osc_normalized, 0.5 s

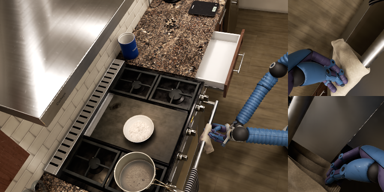R 955 -195 621, 89 42 17, 42 -91 0, 0, tips 15 38 144, 22 49 140, 6 52 140, -10 49 138. L 974 -138 772, 48 -83 -29, 21 -21 96, 0, tips 14 -45 142, 24 -42 142, 6 -49 144, -10 -42 138. Camera 1418 565 2310, -9 -61 -79, -92 36 -17

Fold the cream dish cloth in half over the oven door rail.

[-0.015, 0.020, 0.180, 0.058, -0.133, 0.000, 1.00, -0.005, -0.034, 0.003, 0.003, 0.004, 0.013, 0.000, -0.009, 0.011, 0.000, -0.022, 0.000, 0.000, 0.000, 0.000, 0.000, 0.000, 0.000, 1.00, 0.000, 0.000, 0.000, 0.000, 0.000, 0.000, 0.000, 0.000, 0.000, 0.000, 0.000, 0.000]
